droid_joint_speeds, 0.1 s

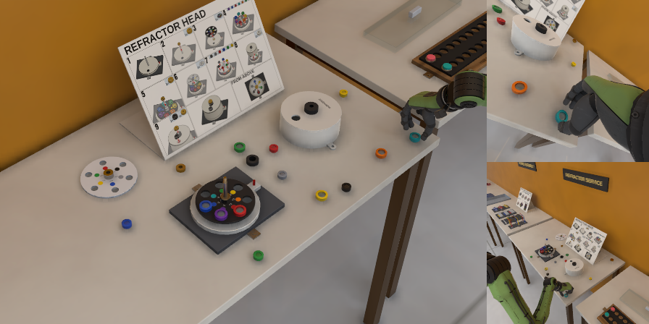R joints -19 31 119 -73 54, 373 -336 34, 0 0 -100, 81 -59 0, 37, tips 15 21 125, 24 73 126, 6 73 125, -10 40 66. Torso joints 827. Base. Camera 368 1132 1286, 22 -68 -70, -95 -31 1

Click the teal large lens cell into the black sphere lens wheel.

[-0.01, -0.05, -0.11, 0.17, -0.11, 0.62, 0.000, 0.000, 0.000, 0.000, 0.000, 0.000, 0.000, 0.000, 0.000, 0.000, 0.000, 0.000, 0.000, 0.000, 0.000, 0.00]
